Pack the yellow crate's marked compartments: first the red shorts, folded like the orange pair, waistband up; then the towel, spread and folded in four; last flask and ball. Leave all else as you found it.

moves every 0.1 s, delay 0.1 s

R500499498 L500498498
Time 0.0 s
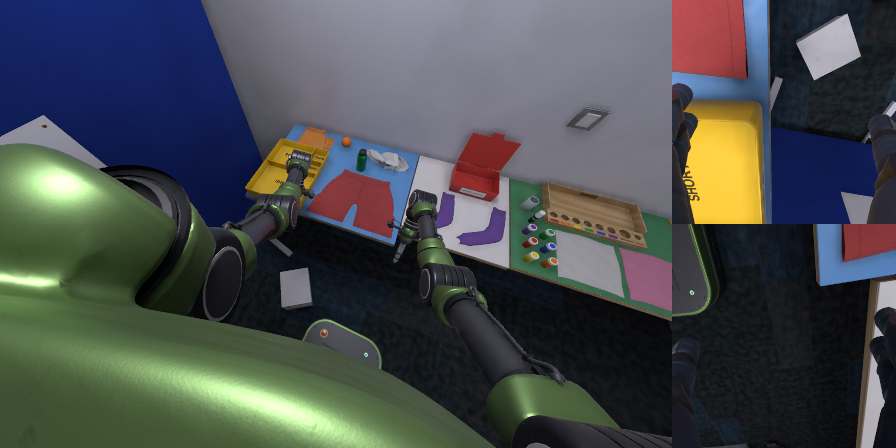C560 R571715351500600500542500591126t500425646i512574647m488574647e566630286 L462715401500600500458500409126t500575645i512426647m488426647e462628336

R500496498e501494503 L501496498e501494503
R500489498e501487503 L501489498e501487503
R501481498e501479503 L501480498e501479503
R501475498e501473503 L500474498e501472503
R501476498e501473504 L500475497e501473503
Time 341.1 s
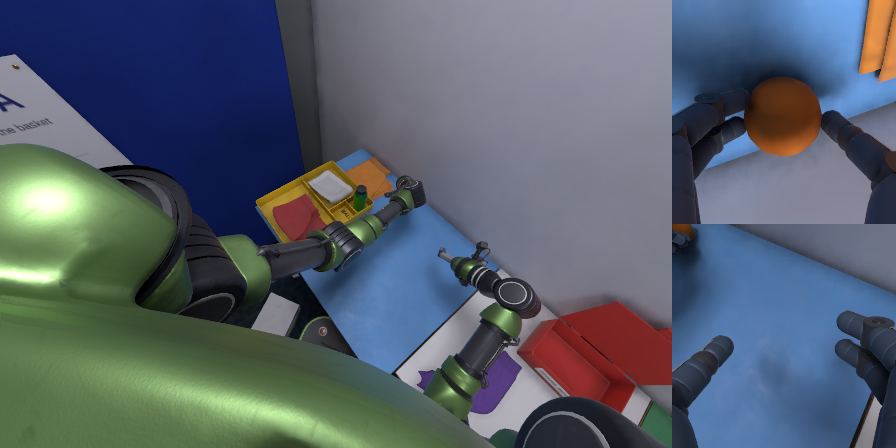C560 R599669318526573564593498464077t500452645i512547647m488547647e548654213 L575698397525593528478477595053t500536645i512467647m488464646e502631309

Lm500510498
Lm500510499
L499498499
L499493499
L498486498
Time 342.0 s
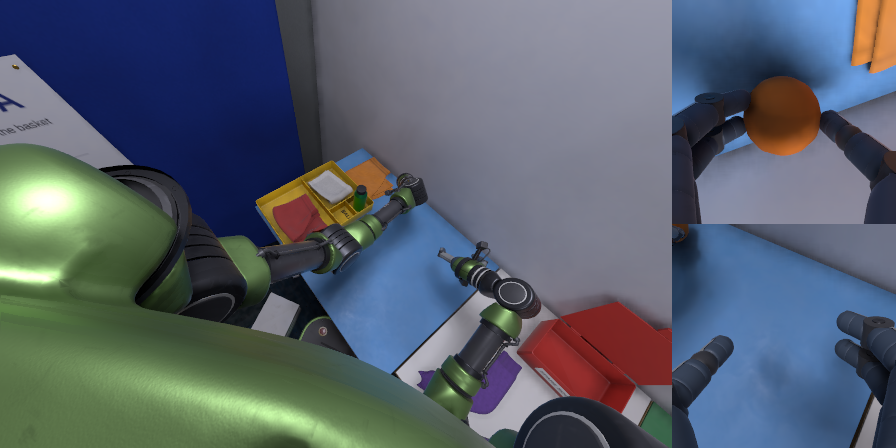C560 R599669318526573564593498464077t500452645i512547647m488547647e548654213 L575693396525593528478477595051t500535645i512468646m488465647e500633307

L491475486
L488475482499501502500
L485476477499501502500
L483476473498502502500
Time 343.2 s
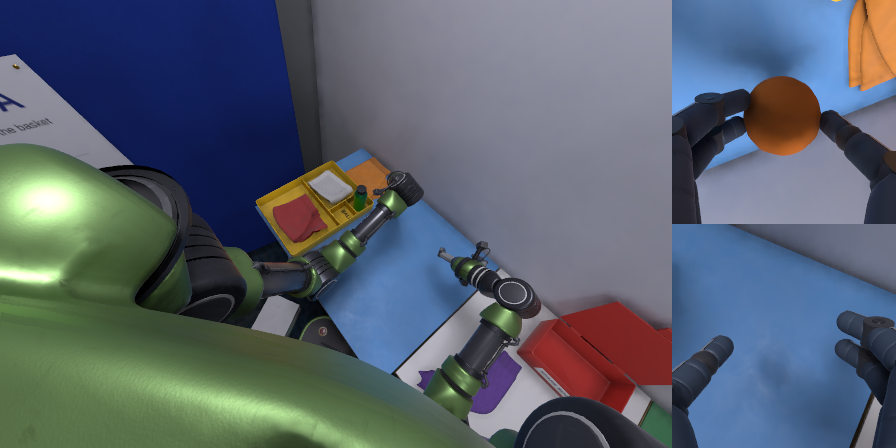C560 R599669318526573564593498464077t500452645i512547647m488547647e548654213 L557674377520596520486482597051t500535645i512468646m488465647e485646293

L461490476495506505500
L461492477495506505500
L461495478494506505500
L460497480493506505500
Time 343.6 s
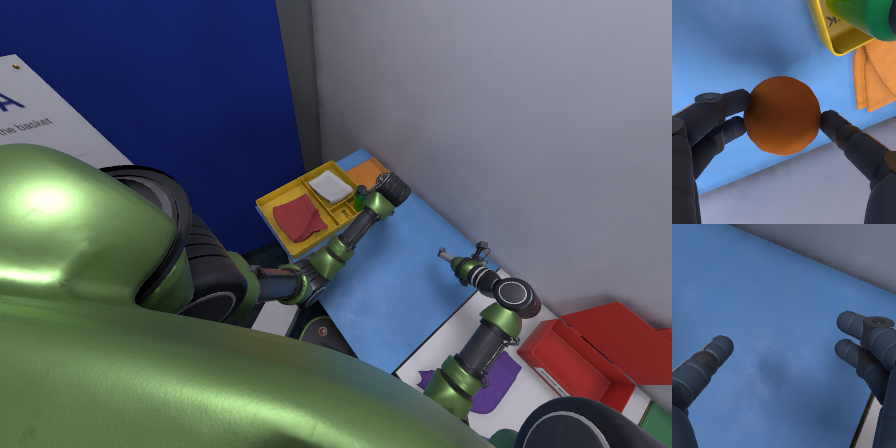C560 R599669318526573564593498464077t500452645i512547647m488547647e548654213 L545671369516598514493487599051t500535645i512468646m488465647e478649289

L456499485493506505500
L453501490493506506500
L451503496493506506500
L453503502493506506500
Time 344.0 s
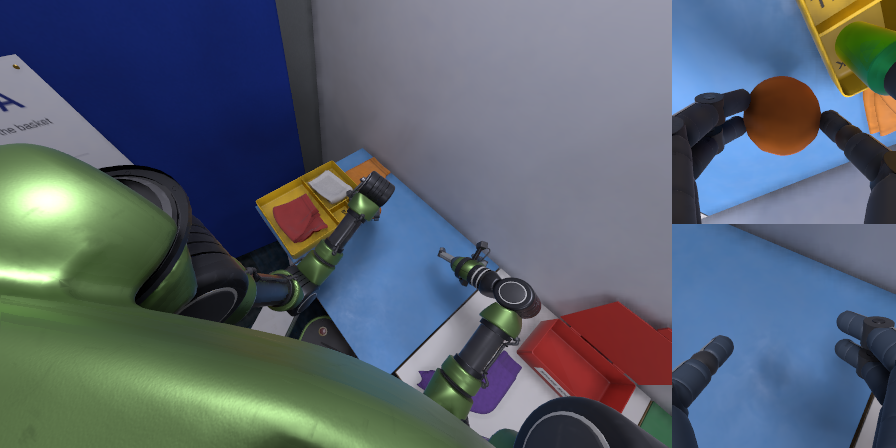C560 R599669318526573564593498464077t500452645i512547647m488547647e548654213 L532670364511599506500494600051t500535645i512468646m488465647e472652285

L459504507493506505500
L466505512494506505500
L474507516494505505500
L480508520495504504500
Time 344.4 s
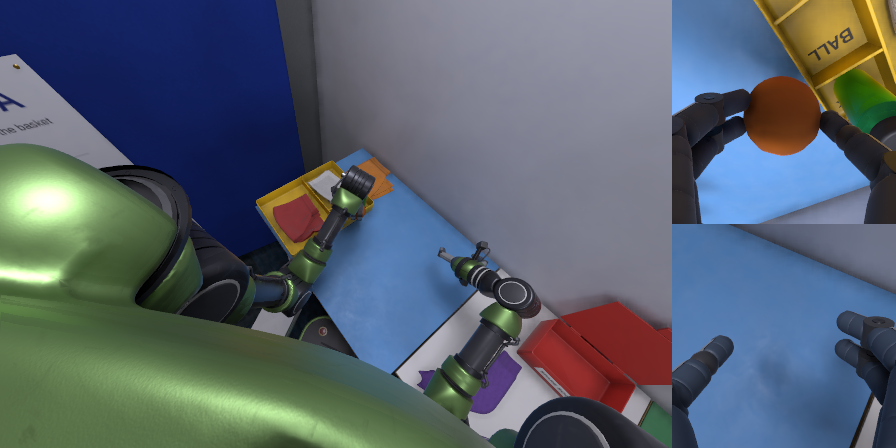C560 R599669318526573564593498464077t500452645i512547647m488547647e548654213 L518672366505600498507502600051t500535645i512468646m488465647e468652286

L484510522496503503500
L485511522497503502500
L486513522498502502500i500508499m500510498
L487513521498502502500
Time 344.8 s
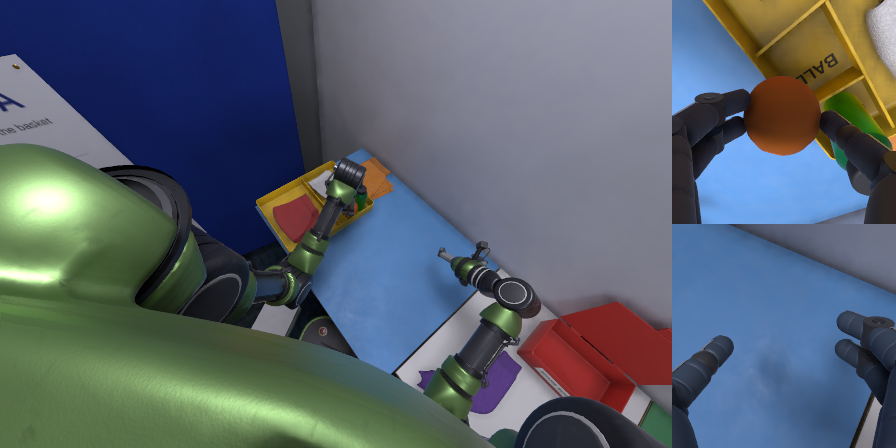C560 R599669318526573564593498464077t500452645i512547647m488547647e548654213 L512675372501600492511507599051t500535645i512468646m488465647e469651290

L488513519498502502500
L490511517
L493507512499501501500
hold
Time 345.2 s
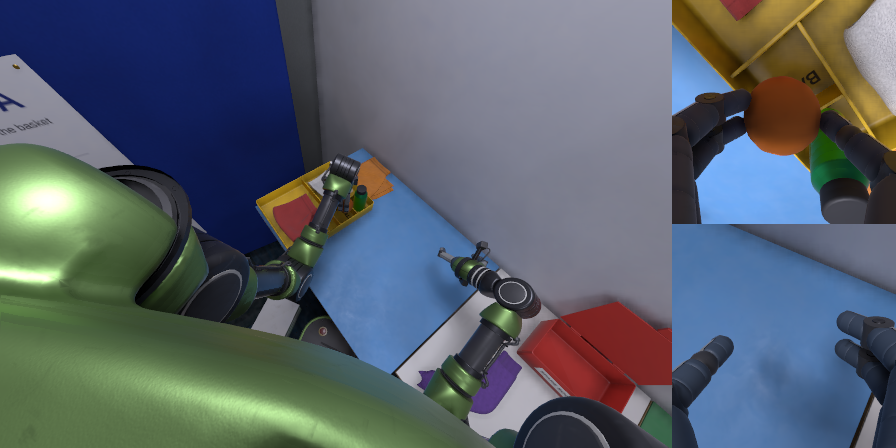C560 R599669318526573564593498464077t500452645i512547647m488547647e548654213 L509679378499599490513510599051t500535645i512468646m488465646e469650294

L498501502
hold
hold
hold
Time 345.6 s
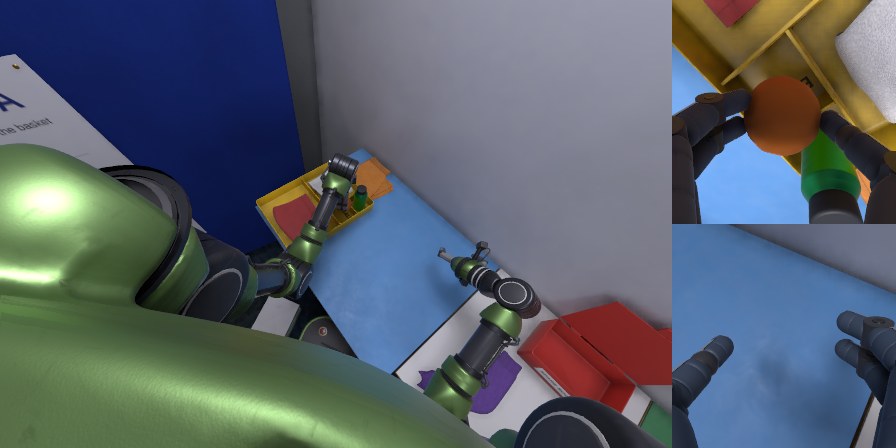C560 R599669318526573564593498464077t500452645i512547647m488547647e548654213 L508681380498599490513511599051t500535645i512468646m488465646e469650295

L500502499
L500504499
L500508499
L500510499
L500513499
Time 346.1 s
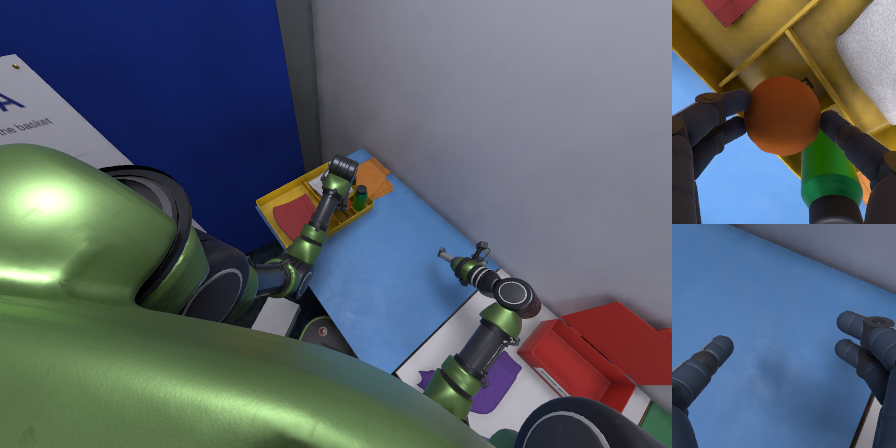C560 R599669318526573563593498464077t500452645i512547647m488547647e548654213 L508682380498599489513511599051t500535645i512468646m488465646e469650295

L500514499
L500515498
L500515498
L500514498
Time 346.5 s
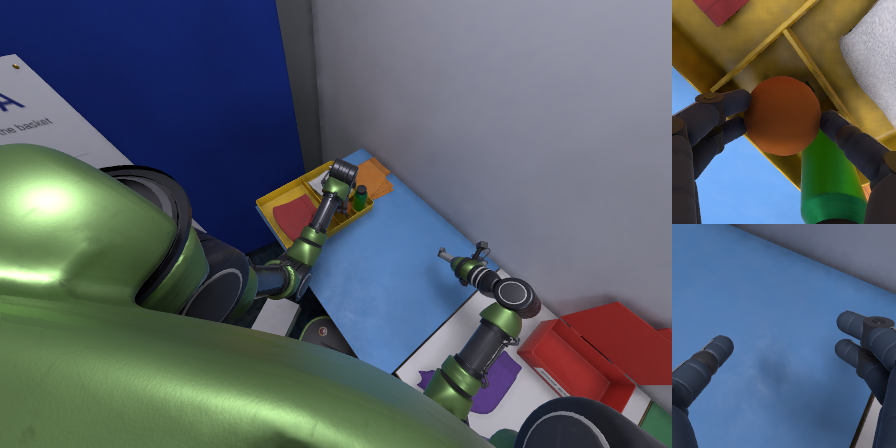C560 R599669318526573563593498464077t500452645i512547647m488547647e548654213 L508687380498599489513511599051t500535645i512468646m488465646e469650294

L500513499
L500511499
L500509499
L500505499
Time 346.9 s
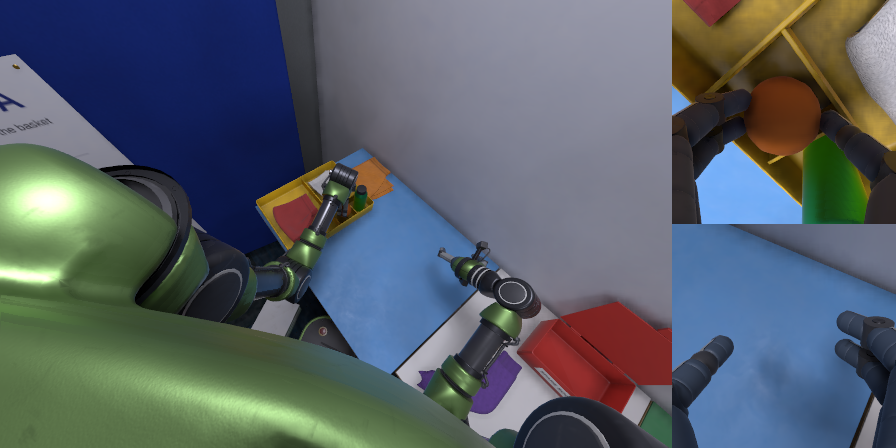C560 R599669318526573563593498464077t500452645i512547647m488547647e548654213 L508691380498599489513511599051t500535645i512468646m488465646e468650293

hold
L500501499
hold
hold
hold
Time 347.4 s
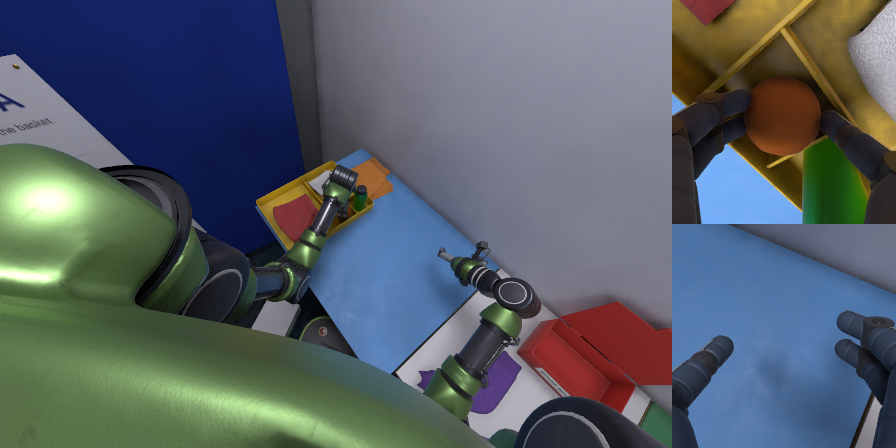C560 R599669318526573564593498464077t500452645i512547647m488547647e548654213 L508693380498599490513511599051t500535645i512468646m488465646e468651292

Lt500492499i500506499m500508498
Lt500497500i500502500m500503500
Lt500501500i500499500m500499500
Lt500502500i500498500m500498500
Lt500504500i500497500m500497500
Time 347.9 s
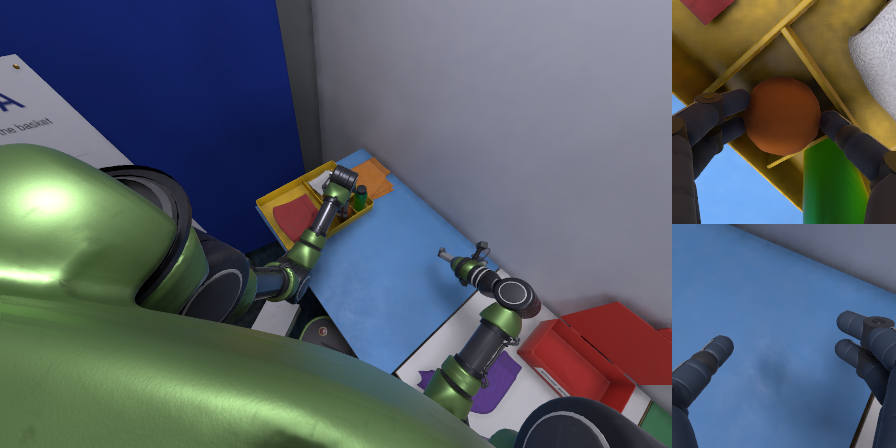C560 R599669318526573564593498464077t500452645i512547647m488547647e548654213 L508693380498599490513511599053t500535645i512467647m488464647e468651292

Li500496500
Lt500505500
Lt500505500
Lt500505500
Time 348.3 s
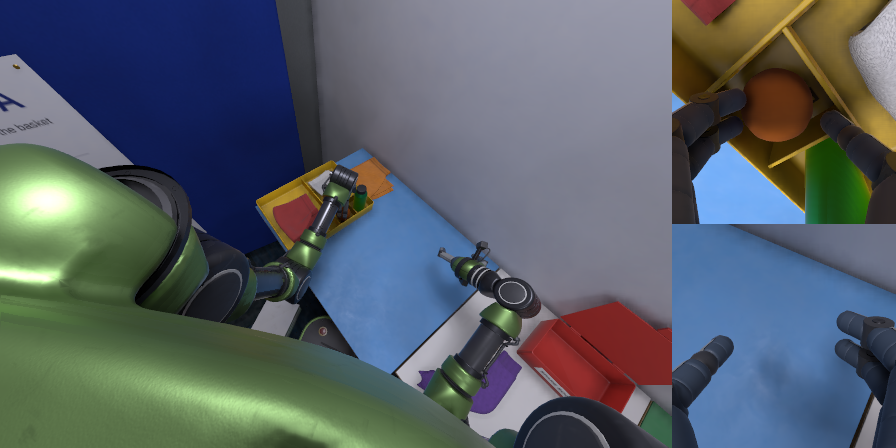C560 R599669318526573564593498464077t500452645i512547647m488547647e548654213 L508692380498599490513511599058t500537645i512464647m488461647e468651293

hold
Lt500504500
Lt500504500
Lt500504500
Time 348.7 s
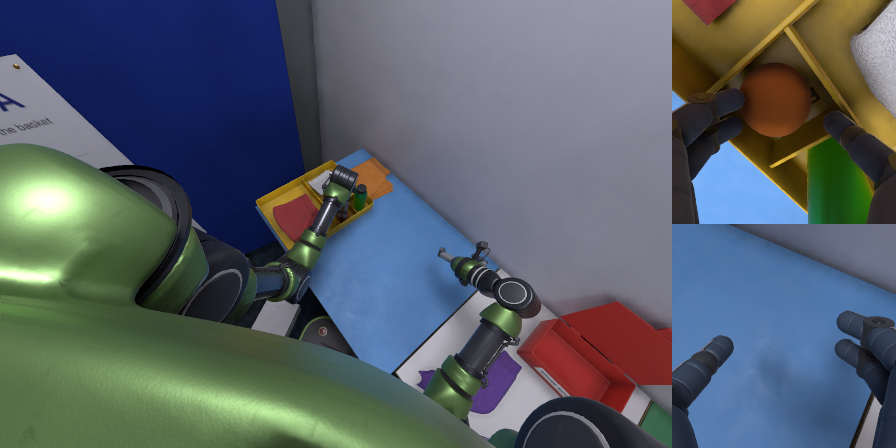C560 R599669318526573564593498464077t500452645i512547647m488547647e548654213 L508692380498599490513511599060t500539645i512463647m488461647e468651293

hold
hold
hold
hold
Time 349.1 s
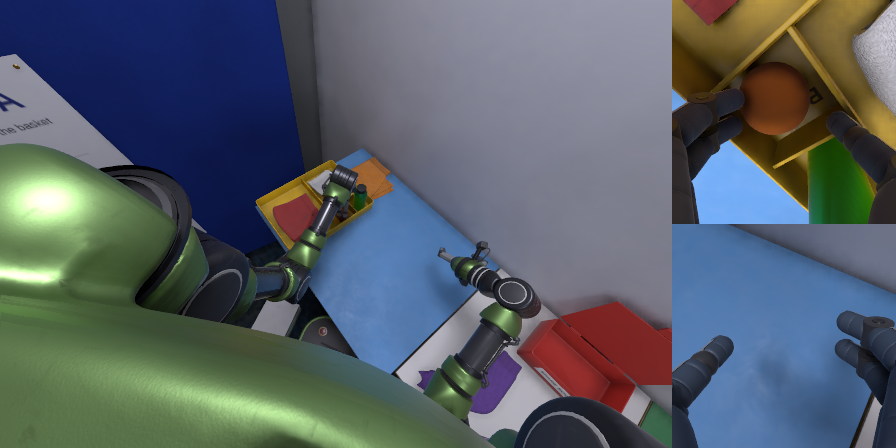C560 R599669318526573564593498464077t500452645i512547647m488547647e548654213 L508692380498599490513511599063t500542645i512463647m488461647e468651293

Lt500501501
Lt500500501
hold
Lt500498500
